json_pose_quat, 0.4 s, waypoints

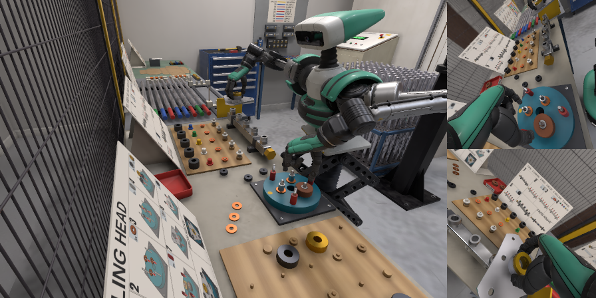R 406 -167 155, 0 1 -100, 90 44 0, 39, tips 15 19 124, 23 73 125, 6 74 125, -10 43 55, -22 42 51. L 298 405 104, 1 1 -100, -74 68 0, 40, tips 15 -10 125, 15 -84 126, 6 -44 74, -10 -40 66, -21 -40 59. Base. Camera 553 943 480, -7 -87 -48, -100 7 1
{"right": {"position": [0.406, -0.167, 0.155], "rotation": [0.001, -0.528, -0.849, -0.003], "gripper": 0.039, "thumb": [0.015, 0.019, 0.124], "index": [0.023, 0.073, 0.125], "middle": [0.006, 0.074, 0.125], "ring": [-0.010, 0.043, 0.055], "little": [-0.022, 0.042, 0.051]}, "left": {"position": [0.298, 0.405, 0.104], "rotation": [0.005, -0.403, 0.915, 0.002], "gripper": 0.040, "thumb": [0.015, -0.010, 0.125], "index": [0.015, -0.084, 0.126], "middle": [0.006, -0.044, 0.074], "ring": [-0.010, -0.040, 0.066], "little": [-0.021, -0.040, 0.059]}, "base": [0.000, 0.000, 0.000]}

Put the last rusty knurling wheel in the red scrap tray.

{"right": {"position": [0.406, -0.167, 0.157], "rotation": [0.000, -0.528, -0.849, -0.003], "gripper": 0.024, "thumb": [0.018, 0.053, 0.113], "index": [0.021, 0.055, 0.120], "middle": [0.006, 0.057, 0.119], "ring": [-0.010, 0.044, 0.055]}, "left": {"position": [0.271, 0.408, 0.081], "rotation": [0.000, -0.381, 0.924, 0.002]}}
